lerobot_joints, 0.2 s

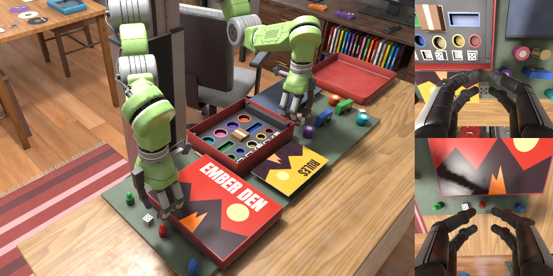R joints 31 33 2 77 121 148 90, 523 -438 929, 0 0 -100, 100 -1 0, 26, tips 18 -21 146, 18 21 147, -18 21 147, -18 -21 147. L joints -18 9 30 77 119 145 48, 528 79 917, 7 0 -100, 3 100 0, 16, tips 18 16 147, 18 -16 146, -18 -17 147, -18 17 147. Torso joints 760. Base. Camera 969 -731 1546, -55 54 -63, 70 71 0
{"right_j1.pos": 31.0, "right_j2.pos": 32.7, "right_j3.pos": 2.4, "right_j4.pos": 77.1, "right_j5.pos": 121.5, "right_j6.pos": 147.5, "right_j7.pos": 90.2, "right_grip.pos": 20, "right_thumb_x.pos": 18.4, "right_thumb_y.pos": -20.9, "right_thumb_z.pos": 146.3, "right_index_x.pos": 18.4, "right_index_y.pos": 20.8, "right_index_z.pos": 146.7, "right_middle_x.pos": -18.4, "right_middle_y.pos": 21.0, "right_middle_z.pos": 146.5, "right_ring_x.pos": -18.4, "right_ring_y.pos": -20.7, "right_ring_z.pos": 146.8, "left_j1.pos": -18.5, "left_j2.pos": 8.9, "left_j3.pos": 29.6, "left_j4.pos": 76.6, "left_j5.pos": 119.4, "left_j6.pos": 145.2, "left_j7.pos": 48.0, "left_grip.pos": 12, "left_thumb_x.pos": 18.4, "left_thumb_y.pos": 16.1, "left_thumb_z.pos": 146.9, "left_index_x.pos": 18.4, "left_index_y.pos": -15.7, "left_index_z.pos": 146.4, "left_middle_x.pos": -18.4, "left_middle_y.pos": -16.7, "left_middle_z.pos": 146.8, "left_ring_x.pos": -18.4, "left_ring_y.pos": 16.8, "left_ring_z.pos": 146.5, "t1.pos": 760.2, "forward.pos": 0.0, "left.pos": 0.0, "turn_left.pos": 0.0}

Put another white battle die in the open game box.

{"right_j1.pos": 31.0, "right_j2.pos": 32.7, "right_j3.pos": 2.3, "right_j4.pos": 77.1, "right_j5.pos": 121.5, "right_j6.pos": 147.5, "right_j7.pos": 90.2, "right_grip.pos": 21, "right_thumb_x.pos": 18.4, "right_thumb_y.pos": -21.1, "right_thumb_z.pos": 146.4, "right_index_x.pos": 18.4, "right_index_y.pos": 21.2, "right_index_z.pos": 146.9, "right_middle_x.pos": -18.4, "right_middle_y.pos": 21.3, "right_middle_z.pos": 146.6, "right_ring_x.pos": -18.4, "right_ring_y.pos": -21.1, "right_ring_z.pos": 147.0, "left_j1.pos": -26.0, "left_j2.pos": 5.2, "left_j3.pos": 29.2, "left_j4.pos": 82.1, "left_j5.pos": 118.0, "left_j6.pos": 145.0, "left_j7.pos": 55.9, "left_grip.pos": 13, "left_thumb_x.pos": 18.4, "left_thumb_y.pos": 15.5, "left_thumb_z.pos": 147.0, "left_index_x.pos": 18.4, "left_index_y.pos": -15.8, "left_index_z.pos": 146.5, "left_middle_x.pos": -18.4, "left_middle_y.pos": -14.1, "left_middle_z.pos": 146.0, "left_ring_x.pos": -18.4, "left_ring_y.pos": 14.8, "left_ring_z.pos": 145.8, "t1.pos": 760.2, "forward.pos": 0.1, "left.pos": 0.0, "turn_left.pos": 0.0}
